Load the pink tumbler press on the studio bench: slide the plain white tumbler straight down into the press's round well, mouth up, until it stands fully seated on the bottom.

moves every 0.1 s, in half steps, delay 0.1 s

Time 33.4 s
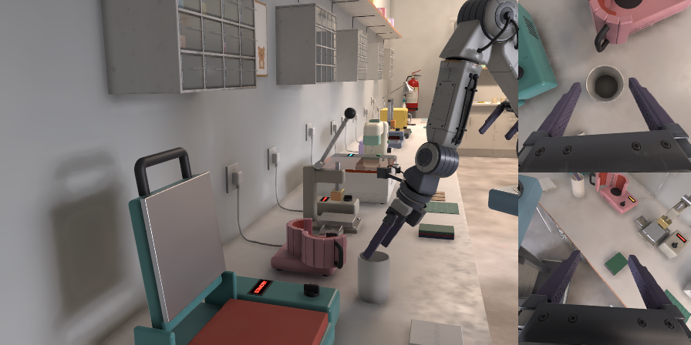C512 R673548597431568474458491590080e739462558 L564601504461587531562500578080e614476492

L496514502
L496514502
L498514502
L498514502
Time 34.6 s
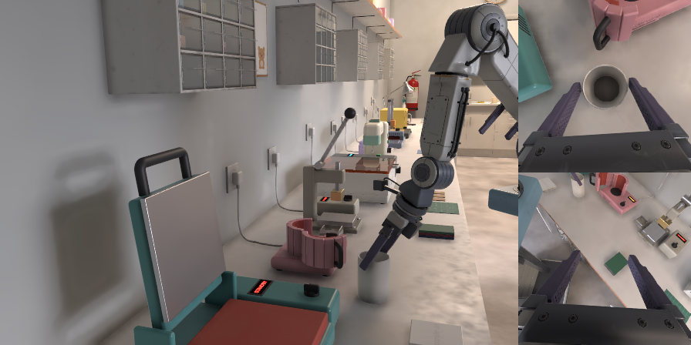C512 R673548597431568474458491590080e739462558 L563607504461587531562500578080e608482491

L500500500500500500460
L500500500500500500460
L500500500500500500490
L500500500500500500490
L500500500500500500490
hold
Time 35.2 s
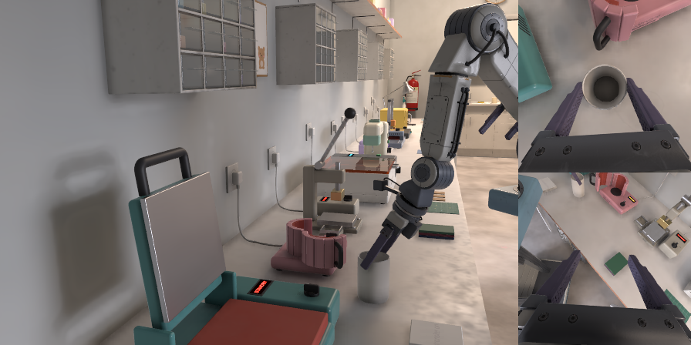C512 R673548597431568474458491590080e739462558 L563607505461587531562500578068e608482491

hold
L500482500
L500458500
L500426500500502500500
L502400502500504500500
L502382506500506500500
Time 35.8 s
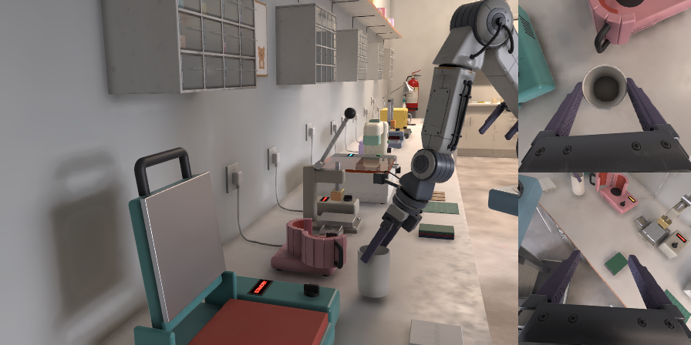C512 R673548597431568474458491590080e739462558 L563602505461587531563500578068e612478492

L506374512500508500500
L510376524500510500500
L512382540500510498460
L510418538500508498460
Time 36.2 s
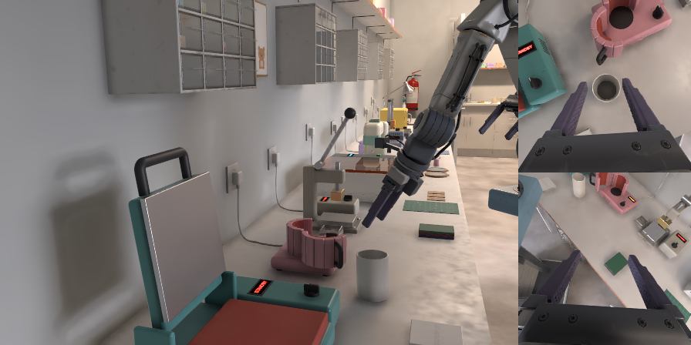C512 R673548597431568474458491590080e739462558 L563581507462586533566501575058e630467498

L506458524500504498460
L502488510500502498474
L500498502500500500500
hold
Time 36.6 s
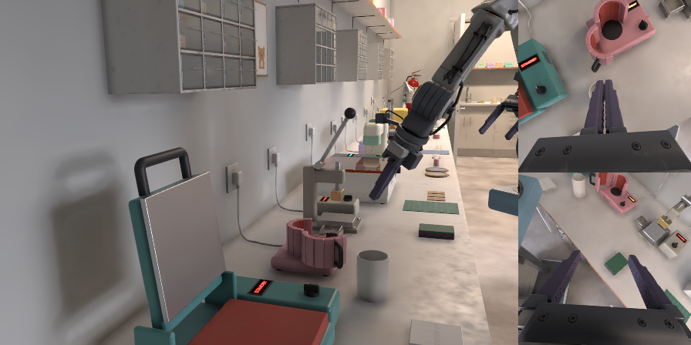C512 R673548597431568474458491590080e739462558 L565571511464587534568500573000e639464501

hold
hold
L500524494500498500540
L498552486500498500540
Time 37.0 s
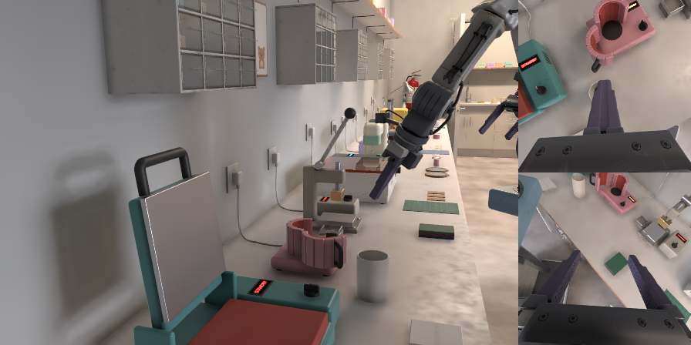C512 R673548597431568474458491590080e739462558 L565571511463587534568500573000e639464502

L498582480500494500540
L498598474500492500540
L500604474500490500500
L500602474500490500500
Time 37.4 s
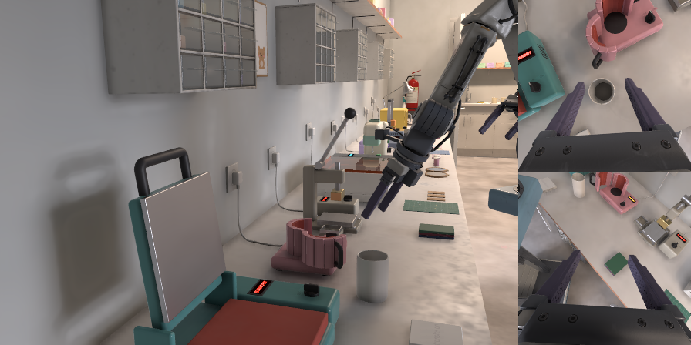C512 R673548597431567474458491590080e739462558 L564582509462587533566500575079e629467498

L502588478
L502568486498494500500
L502540492
L500518496
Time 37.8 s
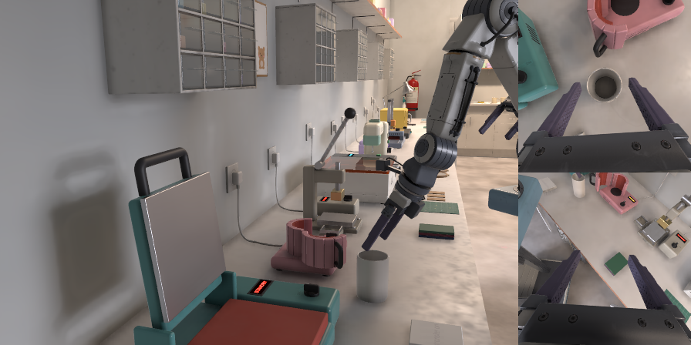C512 R673548597431567474458491590080e739462558 L564598505461587532563500578079e616475493

hold
hold
hold
L500500500
L498504500
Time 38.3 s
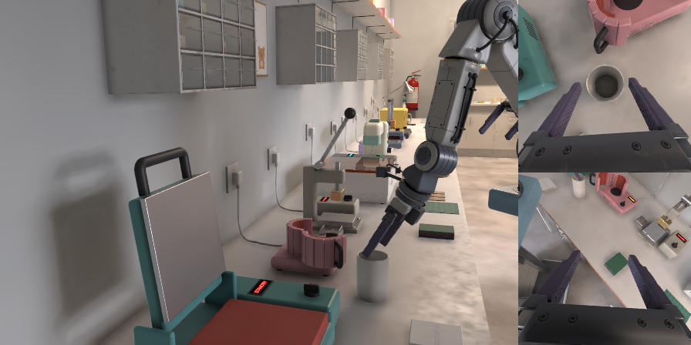C512 R673548597431568474458491590080e739462558 L564600505461587530562500578079e614476493

L496508502
L496512502
L496514502
L496514502
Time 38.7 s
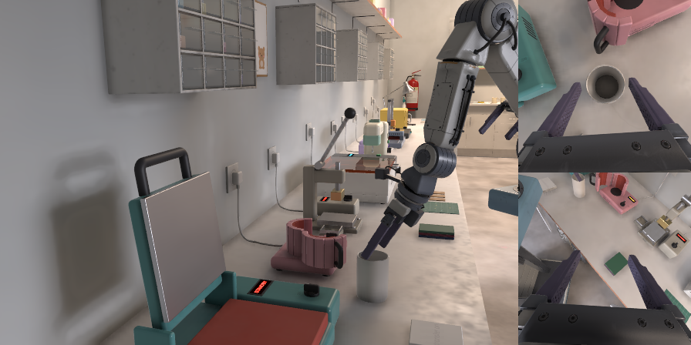C512 R673548597431568474458491590080e739462558 L564601505461587530562500578079e613477493

L496514502
L496514502
L498514502
L498514502
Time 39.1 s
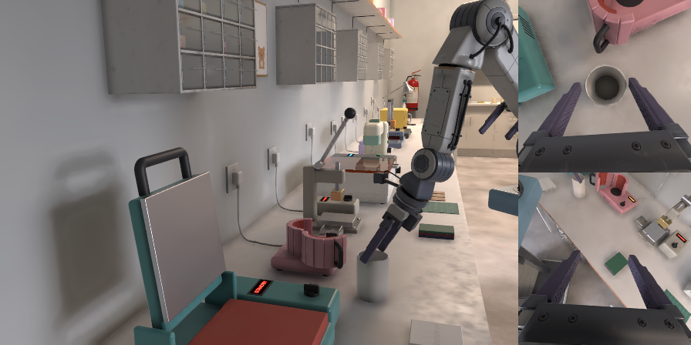C512 R673548597431568474458491590080e739462558 L563604505461587530562500578079e611479492

L498514502
L498514502
L498514502
L498510502
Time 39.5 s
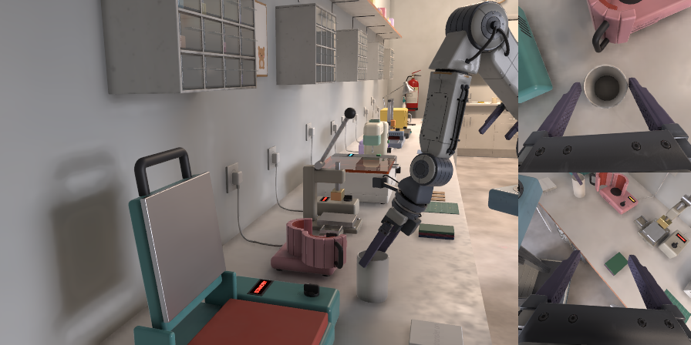C512 R673548597431568474458491590080e739462558 L563606505461587530562500578079e609481492

L498506502
hold
hold
L500500500500500500460
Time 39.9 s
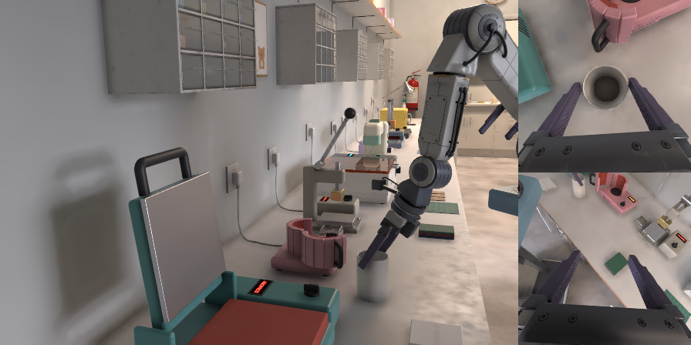C512 R673548597431568474458491590080e739462558 L562607506461587530562501578079e607482492

L500500500500500500460
L500500500500500500460
L500500500500500500490
L500500500500500500490
L500500500500500500490
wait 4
L500480500
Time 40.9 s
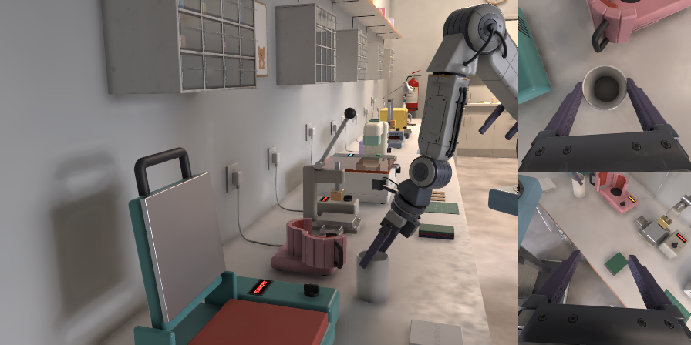C512 R673548597431568474458491590080e739462558 L562607506461587530562501578068e607482492

L498458500
L498426500500502500500
L500404502500504500500
L502386504500508500500
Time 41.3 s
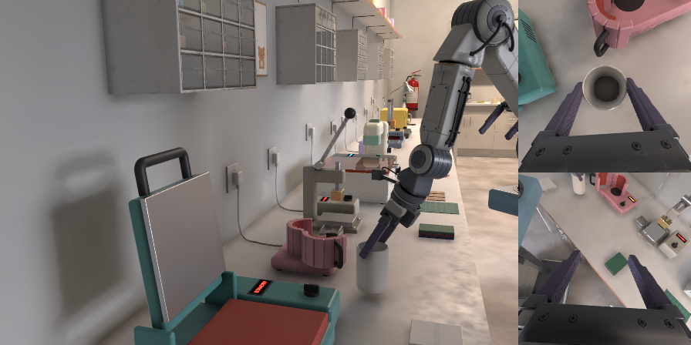C512 R673548597431568474458491590080e739462558 L562600506461587531563500578068e612478493

L506376510500510500500
L510374522500510500500
L512378538500510500500
L511398564500510500500
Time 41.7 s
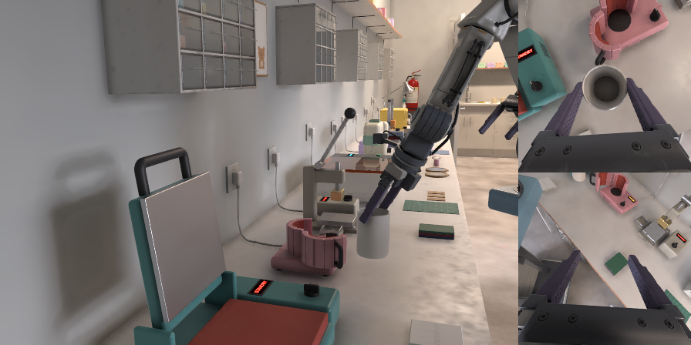C512 R673548597431568474458491590080e739462558 L563579508462587533567501574068e629467498

L501422588500510500500
L485454600500508500500
L469476598500508500500
L463490576
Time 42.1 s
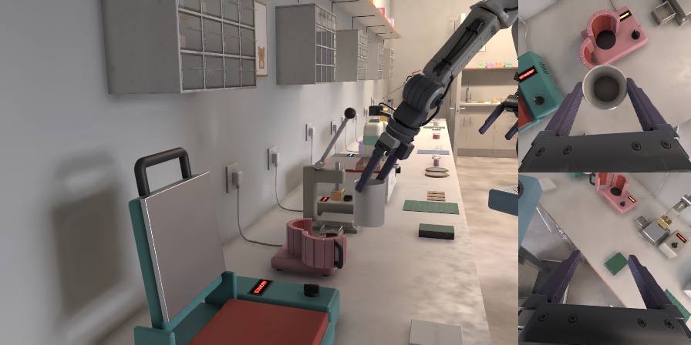C512 R673548597431568475458491590080e739462558 L563567523464587534571501571068e641463504

L465496554
L478498528502502500500
hold
L496498504
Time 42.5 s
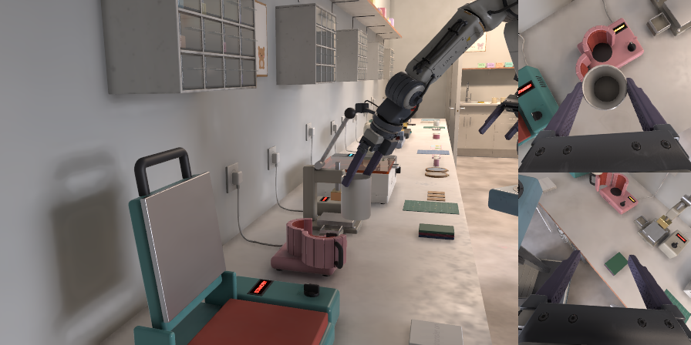C512 R673548597431568475458491590080e739462558 L557566531465587535572501569068e636464507

hold
hold
hold
L482498516
L460498536
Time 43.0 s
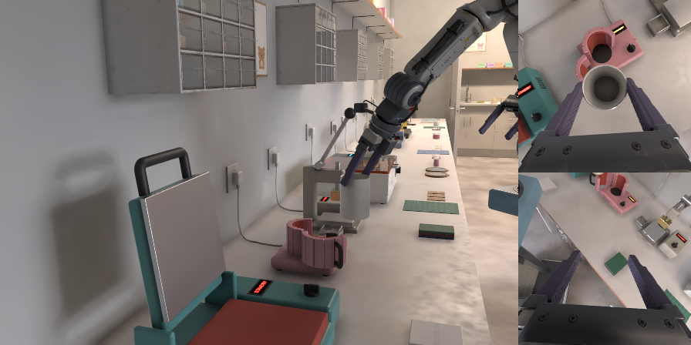C512 R673548597431568475458491590080e739462558 L557566532465587536572501569068e636464507

L435500559
L419500573
L411500581
L411502583
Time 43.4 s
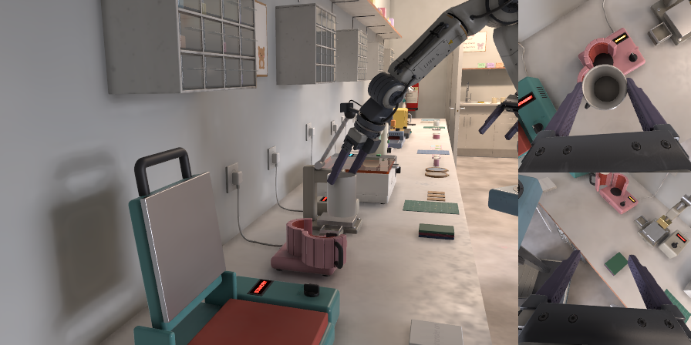C512 R673548597431567475458491590080e739462558 L548566540466587535572500569068e628467510

L419508575
L433516563
L454530542
L474542526
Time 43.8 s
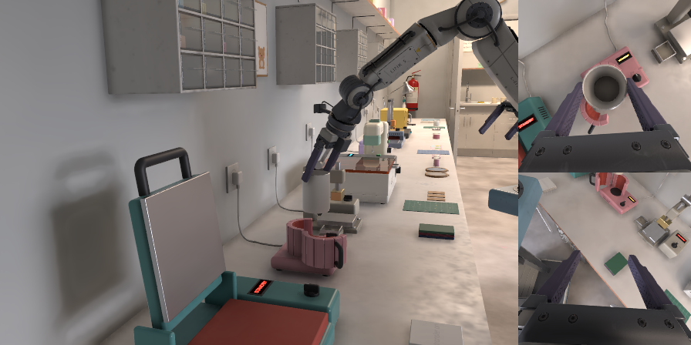C512 R673548597431567475458491590080e739462558 L534568553466587535572500569068e617474516

L488550510
L496550504
L500554500
L500556500
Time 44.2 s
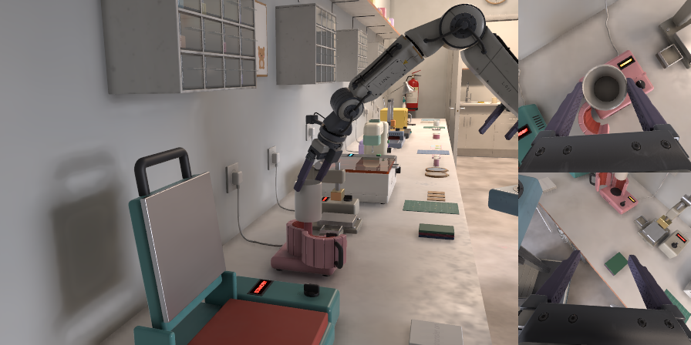C512 R673548597431568475458491590080e739462558 L531576556465587536572500569068e611478519

L500562498
L500568498
L502566498
L500562498
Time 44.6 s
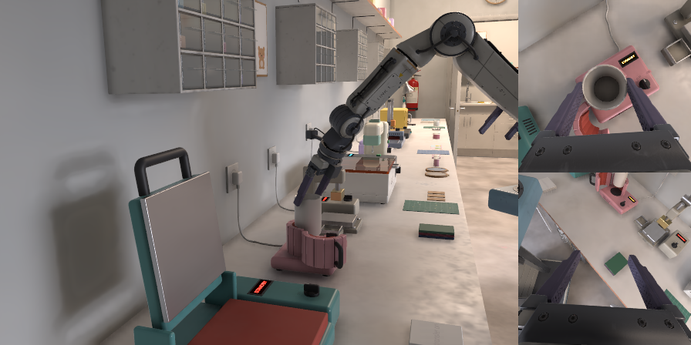C512 R673548597431568475458491590080e739462558 L531586556465587536572500569068e606482520

L500550500
L500540500
L500528500
L502520500
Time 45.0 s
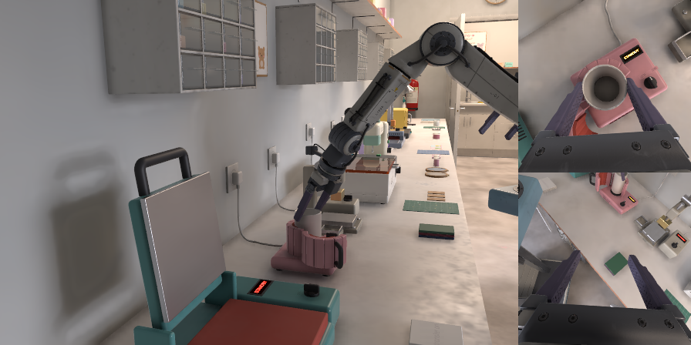C512 R673548597431568474458491590080e739462558 L530595556465587536572500569068e602487521

hold
hold
hold
hold
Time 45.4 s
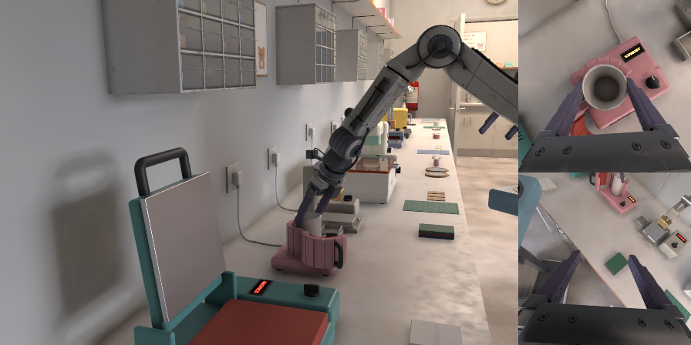C512 R673548597431567474458491590080e739462558 L530597556465587536572501569068e601488521

L500500500
hold
hold
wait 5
L500500500500500500512
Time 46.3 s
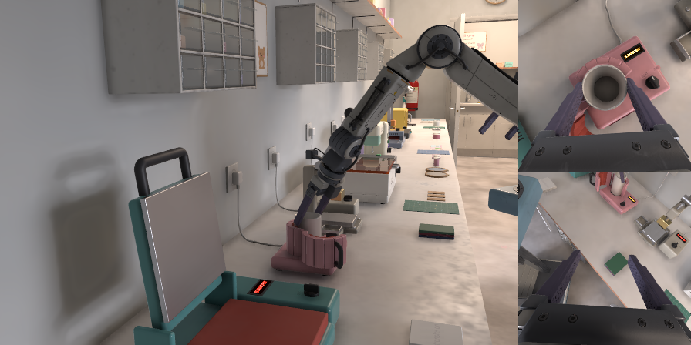C512 R673548597431568474458491590080e739462558 L530597556465587536572501569068e601488521

hold
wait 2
L502496498
L506480496
L512460490
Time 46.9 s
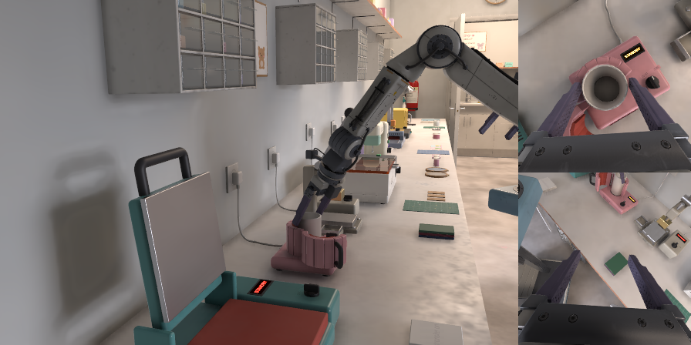C512 R673548597431568474458491590080e739462558 L530597556465587536572501569080e601488521

L518434482
L524416476
L528406472
L530410470
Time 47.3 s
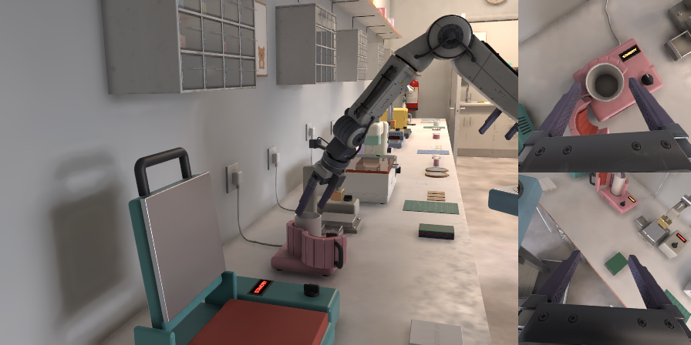C512 R673548597431568474458491590080e739462558 L533588553465587536572501569080e607482519

L526426474
L520446478
L512470488
L506486494
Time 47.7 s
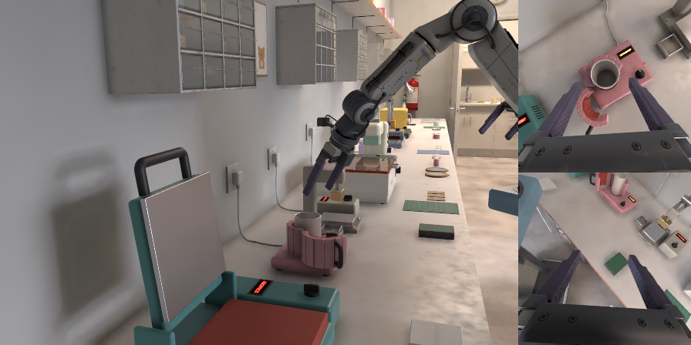C512 R673548597431568474458491590080e739462558 L537575549465587536572501569080e616474515

hold
hold
hold
hold
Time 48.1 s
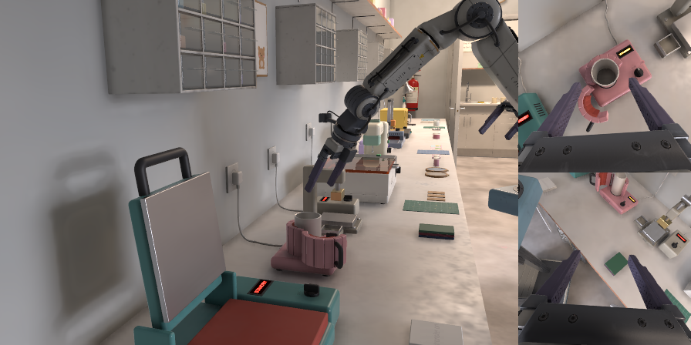C512 R673548597431568474458491590080e739462558 L538573548465587536572501569080e618473515

hold
hold
hold
hold
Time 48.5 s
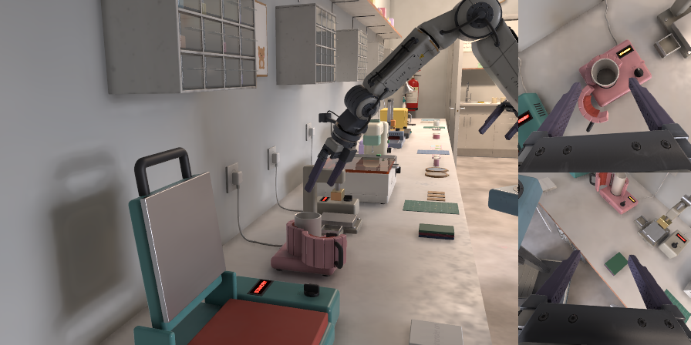C512 R673548597431568474458491590080e739462558 L538573548465587536572501569080e618473515

hold
hold
hold
hold
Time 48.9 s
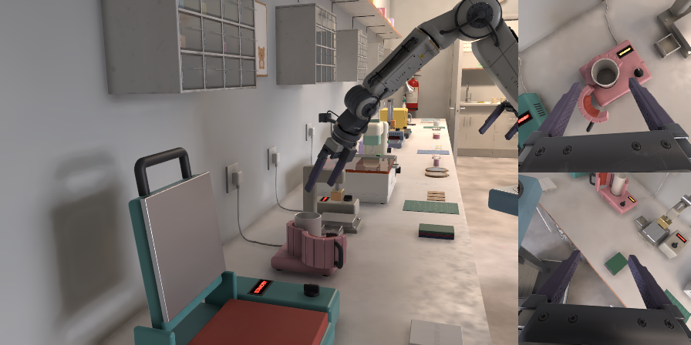C512 R673548597431568474458491590080e739462558 L538573548465587536572501569080e618473515

done
